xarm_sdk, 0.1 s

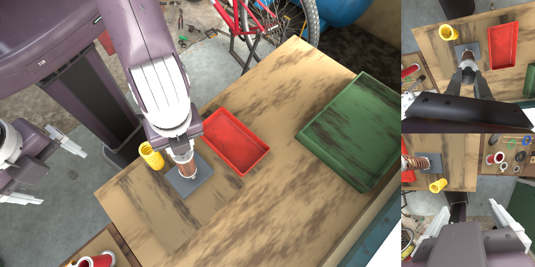R 336 -238 333, -1 0 -100, 0 -100 0, 94. L 469 -53 271, -1 0 -100, 55 83 0, 29. Base. Camera 620 -158 721, -27 31 -91, 81 59 -4
right.set_servo_cartesian([336.4, -238.3, 332.8, -180.0, 0.7, 0.0])
right.set_gripper_position(850)
left.set_servo_cartesian([468.8, -53.0, 271.2, -179.9, -0.5, 146.6])
left.set_gripper_position(264)
base.move(0.0, 0.0, 0.0)

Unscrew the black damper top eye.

right.set_servo_cartesian([336.2, -238.2, 332.9, -180.0, 0.7, 0.0])
left.set_servo_cartesian([468.2, -52.7, 272.7, -180.3, -0.2, 174.6])
left.set_gripper_position(0)
